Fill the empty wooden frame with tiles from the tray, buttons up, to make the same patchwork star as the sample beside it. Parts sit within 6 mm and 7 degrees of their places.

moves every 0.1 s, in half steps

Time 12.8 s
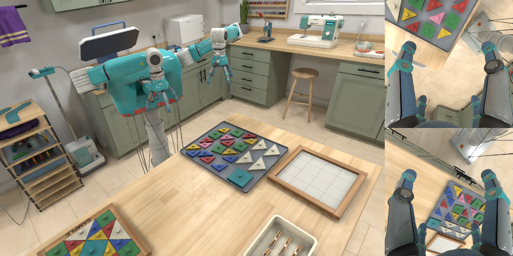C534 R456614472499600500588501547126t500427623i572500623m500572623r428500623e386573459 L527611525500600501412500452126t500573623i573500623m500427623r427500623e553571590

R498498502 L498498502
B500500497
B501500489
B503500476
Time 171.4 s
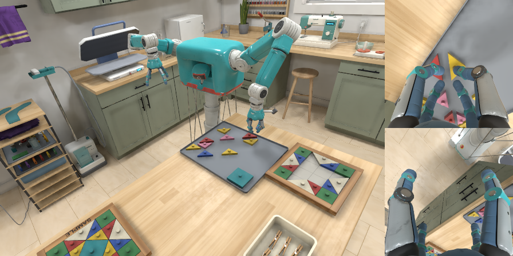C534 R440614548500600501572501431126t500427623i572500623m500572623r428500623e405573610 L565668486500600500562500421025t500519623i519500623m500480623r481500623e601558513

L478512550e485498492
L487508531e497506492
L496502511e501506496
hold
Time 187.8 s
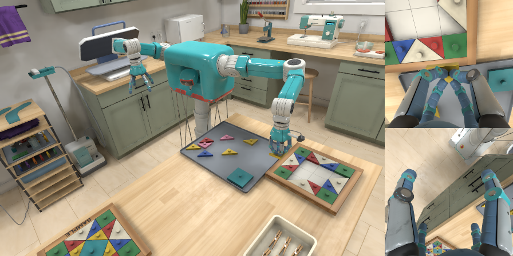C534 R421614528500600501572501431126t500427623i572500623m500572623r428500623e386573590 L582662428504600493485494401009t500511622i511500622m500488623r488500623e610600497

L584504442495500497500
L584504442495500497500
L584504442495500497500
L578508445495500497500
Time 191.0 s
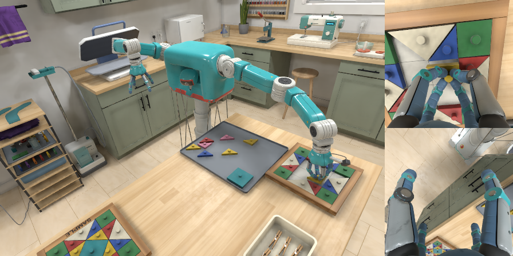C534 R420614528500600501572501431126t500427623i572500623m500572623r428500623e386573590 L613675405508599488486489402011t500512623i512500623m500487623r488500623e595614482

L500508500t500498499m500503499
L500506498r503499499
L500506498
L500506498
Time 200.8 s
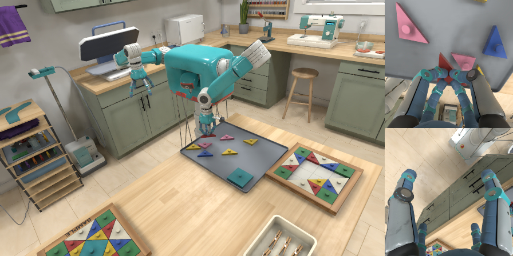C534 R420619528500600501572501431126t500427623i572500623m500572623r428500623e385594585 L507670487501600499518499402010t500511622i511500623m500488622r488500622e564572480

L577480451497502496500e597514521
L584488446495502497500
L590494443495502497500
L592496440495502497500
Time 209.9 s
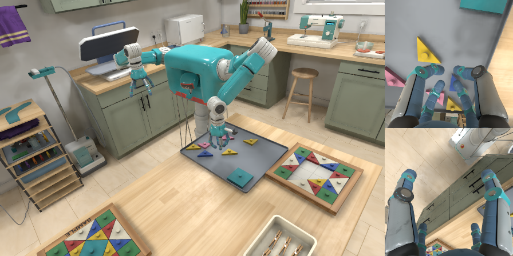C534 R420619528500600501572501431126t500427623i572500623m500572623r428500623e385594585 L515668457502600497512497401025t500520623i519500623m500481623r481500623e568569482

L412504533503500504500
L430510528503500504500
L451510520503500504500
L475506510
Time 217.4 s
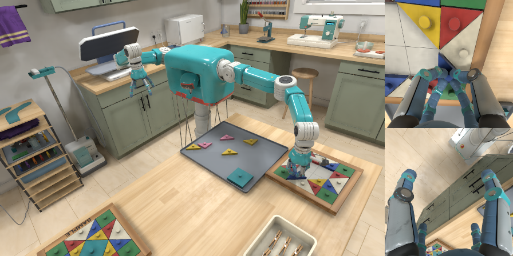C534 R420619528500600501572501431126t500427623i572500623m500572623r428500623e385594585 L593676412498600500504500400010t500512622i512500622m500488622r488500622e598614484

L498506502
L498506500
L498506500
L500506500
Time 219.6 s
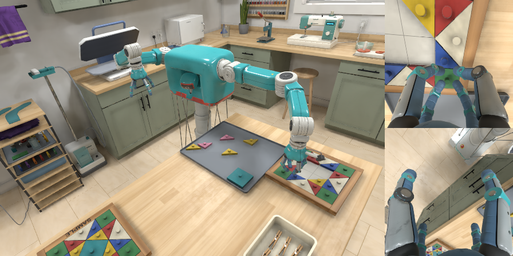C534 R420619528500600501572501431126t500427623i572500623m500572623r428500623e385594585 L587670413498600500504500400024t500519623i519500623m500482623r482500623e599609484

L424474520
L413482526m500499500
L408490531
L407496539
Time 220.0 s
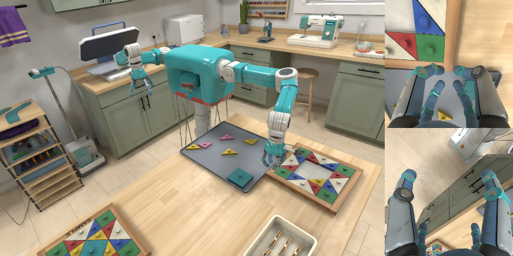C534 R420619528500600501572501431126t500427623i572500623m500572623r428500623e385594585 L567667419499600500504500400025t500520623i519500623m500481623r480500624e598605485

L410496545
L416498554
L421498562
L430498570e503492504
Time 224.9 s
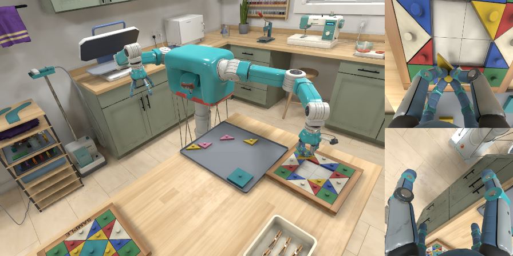C534 R420619528500600501572501431126t500427623i572500623m500572623r428500623e385594585 L611669432497600500501500400010t500511622i512500623m500488622r489500622e616615505

L528522497
L510522498
L500514500
hold
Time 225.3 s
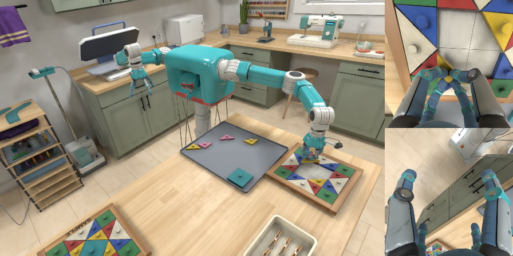C534 R420619528500600501572501431126t500427623i572500623m500572623r428500623e385594585 L615674432498600500501500400010t500511622i512500623m500488622r489500622e615617504

L500498502
L500498502500502500500
hold
hold
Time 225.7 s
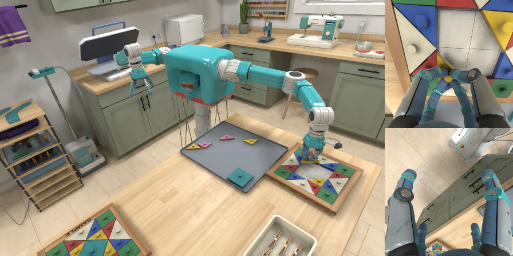C534 R420619528500600501572501431126t500427623i572500623m500572623r428500623e385594585 L615674432498600500500500400010t500511622i512500623m500488622r489500622e615617504

L502500500498500500500
L502504502
L502506502
L500508502500502500500
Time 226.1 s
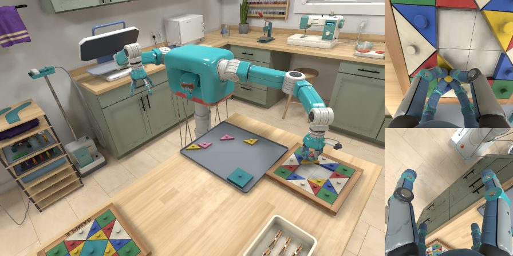C534 R420619528500600501572501431126t500427623i572500623m500572623r428500623e385594585 L615675432498600499500499400010t500511622i512500623m500488622r489500622e615618505

L500508502
L500508502t500494497i487501493r512501493
L500506502
L502506502
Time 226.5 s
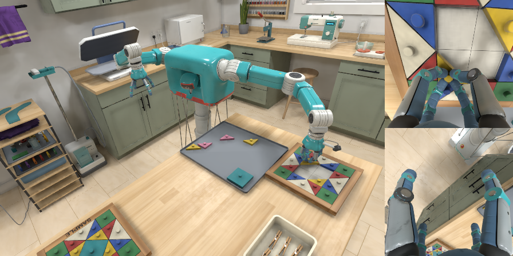C534 R420619528500600501572501431126t500427623i572500623m500572623r428500623e385594585 L615677432498600499499499400010t500511622i512500623m500488622r489500622e615619505

L501506504
L501506504
L500506502
L500506500
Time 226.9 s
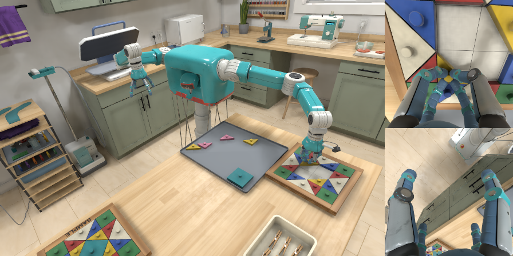C534 R420619528500600501572501431126t500427623i572500623m500572623r428500623e385594585 L615679432498600499499499400010t500511622i512500623m500488622r489500622e615619505

L502504500
L500498502i488501493r512501493
Li488501493r513501493
L502498500i488501493r513501493
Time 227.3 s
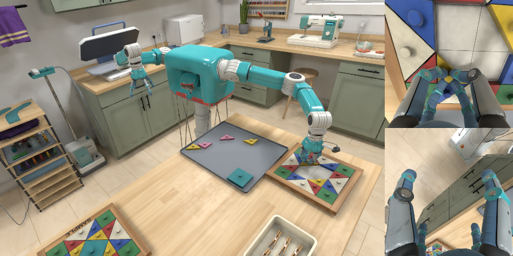C534 R420619528500600501572501431126t500427623i572500623m500572623r428500623e385594585 L615679432498600499499499400010t500511622i512500622m500488622r489500622e615619505

Li488501493r512501493
Li488501493r512501493
Li488501493r512501493
L500498502t500495498i491501495m500507496r509501495
L500496502t500498500i497500499m500503499r503500499
Lt500501500i501500500m500499500r499500500
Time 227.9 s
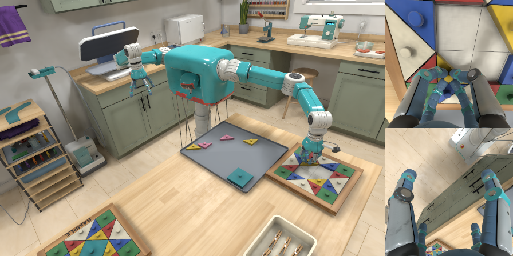C534 R420619528500600501572501431126t500427623i572500623m500572623r428500623e385594585 L615679432498600499499499400010t500512623i512500622m500488622r489500622e615619505

L502492502t500502500i502500500m500498500r498500500
L502488500t500503500i503500500m500497500r497500500
L500478500t500504500i504500500m500496500r496500500
L496470503t500505500i504500500m500495500r495500500
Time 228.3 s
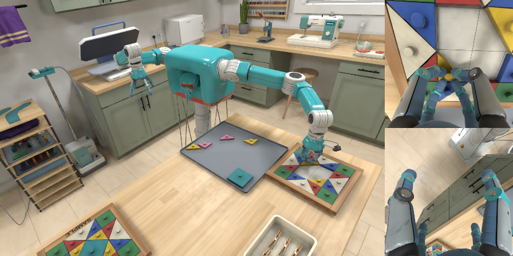C534 R420619528500600501572501431126t500427623i572500623m500572623r428500623e385594585 L615677432498600499499499400016t500515623i515500623m500485622r486500622e615618505

L484464511t500504500i504500500r495500500
L464462518500502500500m500497501
L444468529500504500500i502500501r498500501
L429476538500506500500
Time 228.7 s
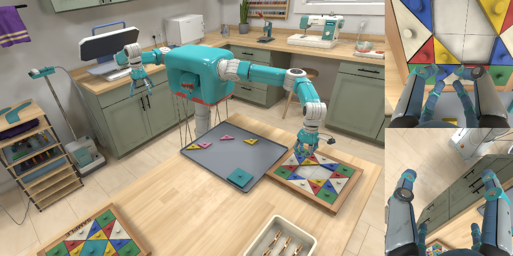C534 R420619528500600501572501431126t500427623i572500623m500572623r428500623e385594585 L607670436498600499498499400024t500519623i519500623m500481623r481500623e618615509

L421484547500506502500t500501500
L417490552500506502500
L418494556500506500500
L421496562500504500500
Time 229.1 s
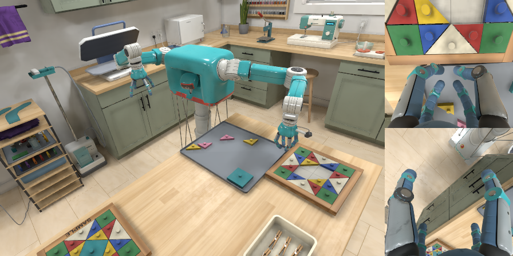C534 R420619528500600501572501431126t500427623i572500623m500572623r428500623e385594585 L589668447499600499493499400026t500520623i520500623m500480623r481500623e620615514

L426496567500504502500
L428498570502506502500
L433500576502506500500e505528517
L438500577500506500500e503538518
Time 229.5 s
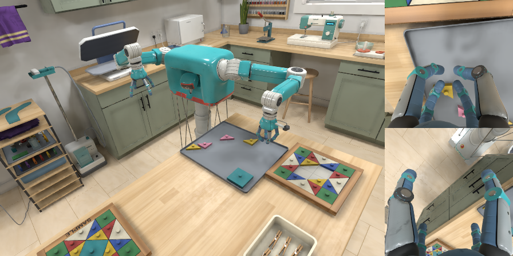C534 R420619528500600501572501431126t500427623i572500623m500572623r428500623e385594585 L574668463500600500489500401026t500520623i520500623m500480623r481500623e622619518

L443502574500506502500e500526512
L453506571502506500500
L463510557502506500500
L474510541
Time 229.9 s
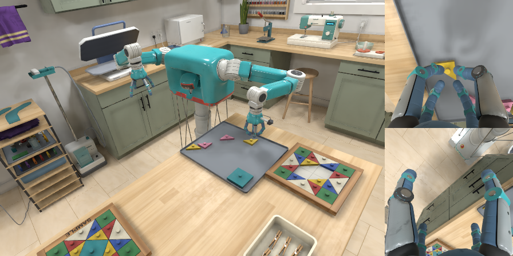C534 R420619528500600501572501431126t500427623i572500623m500572623r428500623e385594585 L563670478500600500485500401026t500520623i520500623m500480623r481500623e622622520

L487506520
L497500507
hold
hold
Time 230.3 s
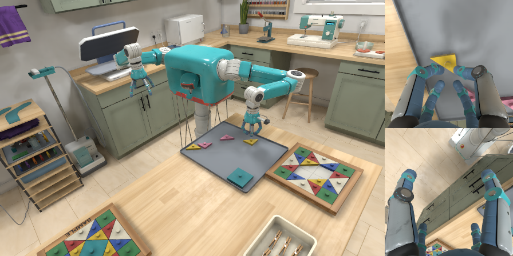C534 R420619528500600501572501431126t500427623i572500623m500572623r428500623e385594585 L562670480500600500484500401026t500520623i520500623m500480623r481500623e622623520

L504516499
L506534499
L504538499
L502532500500502500500t500497501i495500500m500504500r505500500
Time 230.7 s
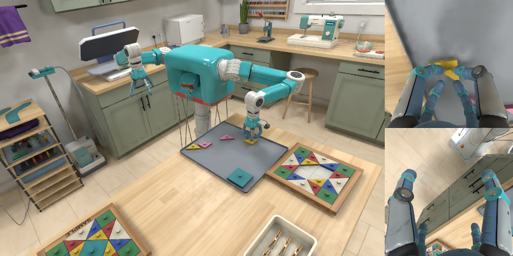C534 R421619528500600501572501431126t500427623i572500623m500572623r428500623e385594585 L562678480500600500484500401025t500520623i519500623m500480623r481500623e622624521

L500524502t500496501i494500500m500505500
L500516502t500495500m500505500r506500500
Lt500494500i494500500m500506500r506500500
L502502500t500498499i497500499m500503499r503500499
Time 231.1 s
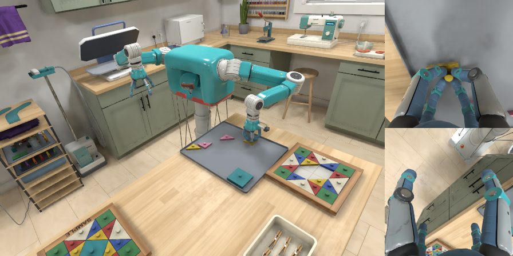C534 R420619528500600501572501431126t500427623i572500623m500572623r428500623e385594585 L562681480500600500484500401014t500514623i513500624m500486624r487500624e622625521

Lt500495497i492500496m500508496r508500496
Lt500492496i487500493m500512494r512500493
L500488502t500491496i486500493m500512494r513500493
L500474502i487500493
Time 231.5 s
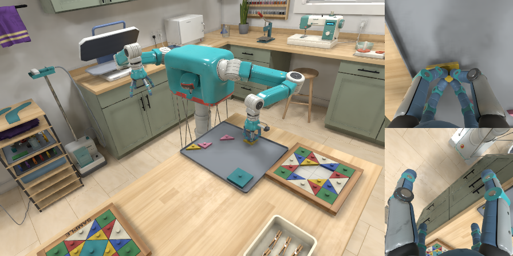C534 R420619528500600501572501431126t500427623i572500623m500572623r428500623e385594585 L562680480500600500484500401010t500512622i511500623m500488622r488500622e622625522

L500460500t500494497i490500495m500509495r511500495
L502452498500498500500t500496498i492500496m500507497r509500496
L515456490500488500500
L527464477500476500500
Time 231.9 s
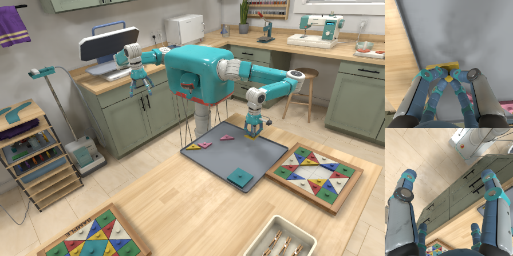C534 R420619528500600501572501431126t500427623i572500623m500572623r428500623e385594585 L564671478500600500490500400010t500512622i511500623m500488623r488500623e622623521

L541474463500468500500m500508496
L553480453498464498500
L558486446498462498500e503494504
L562490443498462498500e499492496
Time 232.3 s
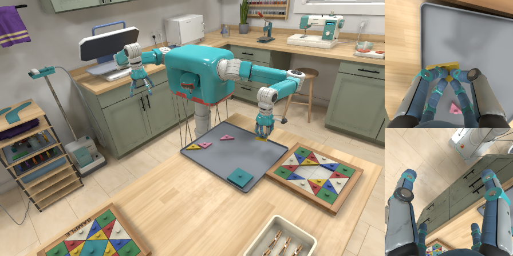C534 R420619528500600501572501431126t500427623i572500623m500572623r428500623e385594585 L576667467500600499518499402010t500512622i511500623m500488622r488500623e623623523

L563494441498462498500e499496494
L563498441498462500500e496498488
L563498441498462500500
L564498443498462498500
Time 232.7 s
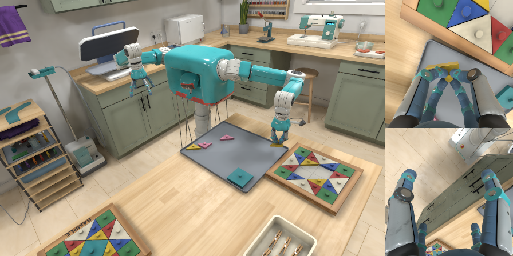C534 R420619528500600501572501431126t500427623i572500623m500572623r428500623e385594585 L589666454500600498546498411010t500512622i511500623m500488622r488500623e622622520

L564496443498462498500
L564496443498462498500
L561498441498462498500
L564498443498462500500
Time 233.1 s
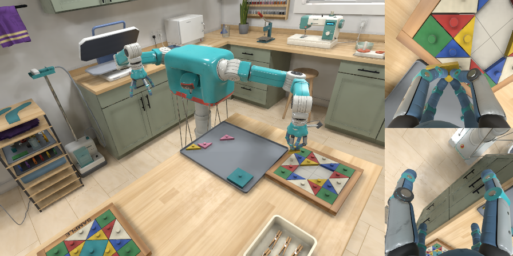C534 R420619528500600501572501431126t500427623i572500623m500572623r428500623e385594585 L603666441501600498570497428010t500512622i511500623m500488622r488500623e620620514

L564498443498462500500
L564498443496462499500
L563498441496462499500t500494497i490500495m500509495r510500494
L562502443498462498500t500493497i489500494m500510495r512500494
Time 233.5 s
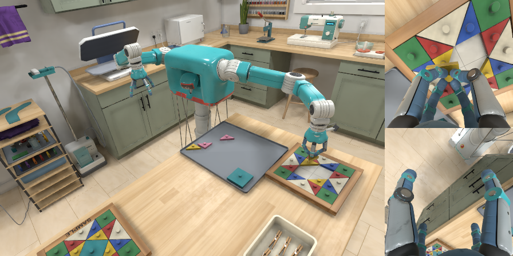C534 R420619528500600501572501431126t500427623i572500623m500572623r428500623e385594585 L617666428502600496588497452010t500512622i511500623m500488622r488500623e615618504

L558508446498462500500t500492496i488500493m500511494r513500493
L553512451498462500500
L541514463498466498500
L529516477498474498500
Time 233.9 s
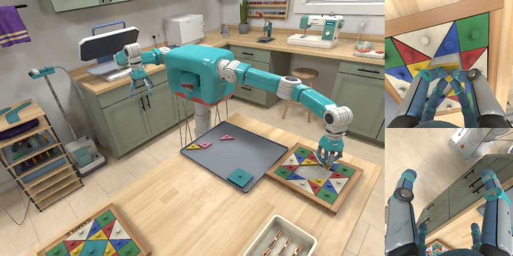C534 R420619528500600501572501431126t500427623i572500623m500572623r428500623e385594585 L627670418502600496597497477010t500512622i511500622m500488622r488500623e605617491

L516518489498486498500t500494497i490500495m500509495r511500495
L506520497t500495497i492500496m500507496r509500495
L500512500498498500500
hold
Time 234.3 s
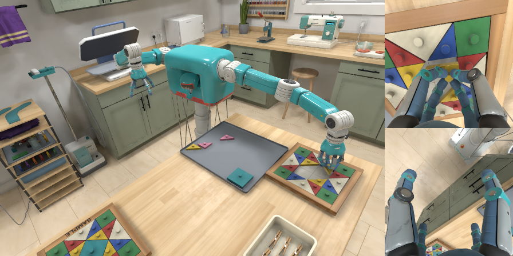C534 R420619528500600501572501431126t500427623i572500623m500572623r428500623e385594585 L628673417503600495598496481010t500512622i512500623m500488622r488500622e602619488

L500498502500500500500r508500496
hold
Lt500496498i493500496m500506497
L500502502502502500500t500497498i494500497m499505498r506500497
L499506504502502498500t500498499i495500498m500503499r504500498
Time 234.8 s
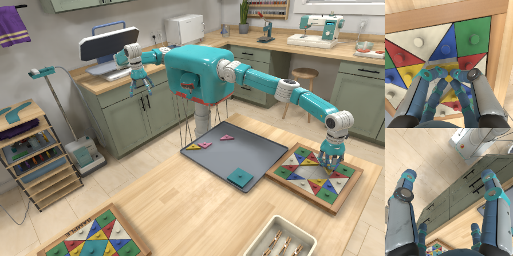C534 R420619528500600501572501431126t500427623i572500623m500572623r428500623e385594585 L628674417503600496598496481010t500512622i512500623m500488622r488500622e602619488

L498508502i496500498
L500508502
L500506502
L500508502t500498499
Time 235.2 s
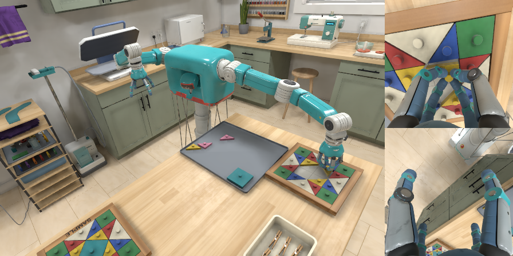C534 R420619528500600501572501431126t500427623i572500623m500572623r428500623e385594585 L628676418504600496598495480011t500512622i512500623m500488623r488500623e602620489

L502508500i496500499r504500499
L506506499m500503499r503500499
L506506499i497500499
L504506499
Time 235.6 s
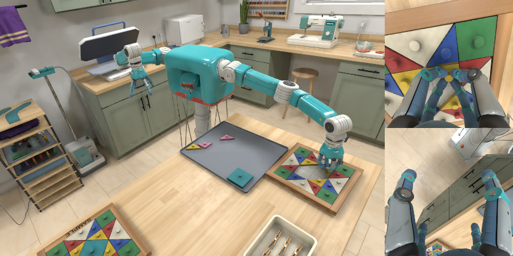C534 R420619528500600501572501431126t500427623i572500623m500572623r428500623e385594585 L628678418504600496598495480011t500512622i512500623m500487623r487500623e601621488

L502504500t500499500
L502502500
L500504500m500502499
L500506500
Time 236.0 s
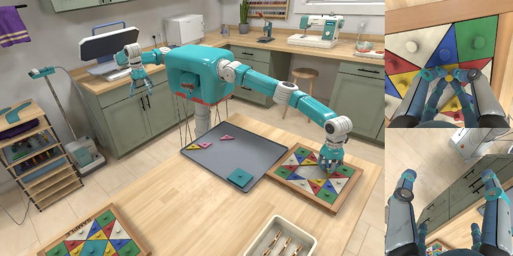C534 R420619528500600501572501431126t500427623i572500623m500572623r428500623e385594585 L629679417504600496598495480012t500513623i512500623m500488623r487500623e600622487

L500498500
hold
L502498502
hold
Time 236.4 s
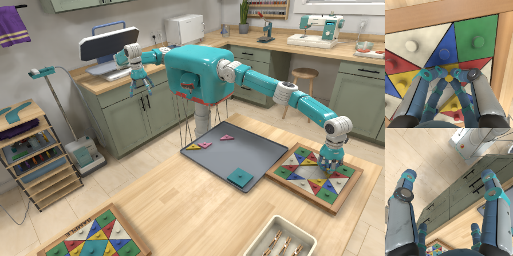C534 R420619528500600501572501431126t500427623i572500623m500572623r428500623e385594585 L629679417504600496598495480012t500513623i512500623m500488623r487500623e600622487

hold
hold
Lt500498499
L500496500t500499500i499500500m500501500r501500500
L500492500t500501500i501500500m500499500r499500500
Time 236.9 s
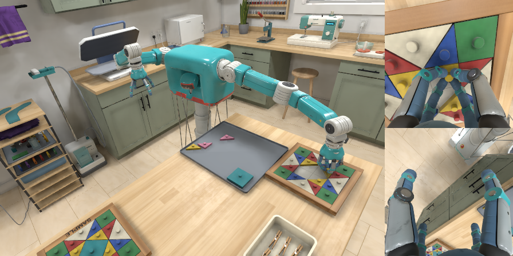C534 R420619528500600501572501431126t500427623i572500623m500572623r428500623e385594585 L629679417504600496598495480012t500513623i512500623m500487623r487500623e600622487

L500488502t500502500i502500500m500498500r498500500
L500478502t500503500i503500500m500497500r497500500
L498468502500502500500t500504500i504500500m500496500r496500500
L481462507500508500500t500505500i506500500m500495500r495500500
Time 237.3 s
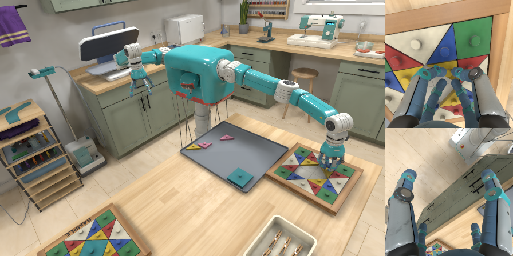C534 R420619528500600501572501431126t500427623i572500623m500572623r428500623e385594585 L628675417504600496598495480018t500516623i515500623m500485623r485500623e601620488

L460462517502514500500
L436466529502518502500i503500500r497500500
L415474536500522502500e543494550
L403486540500524500500
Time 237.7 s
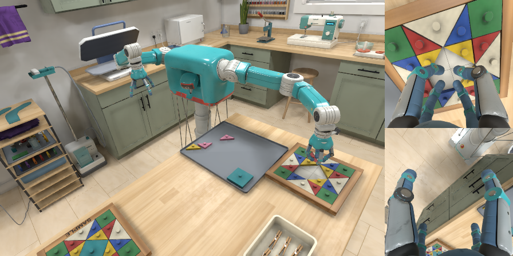C534 R420619528500600501572501431126t500427623i572500623m500572623r428500623e385594585 L615668423504600496594495467025t500520623i519500623m500481623r481500623e610616497

L399494541500524500500
L395496541502526502500m500499500
L394498544502526502500
L396498543502524502500
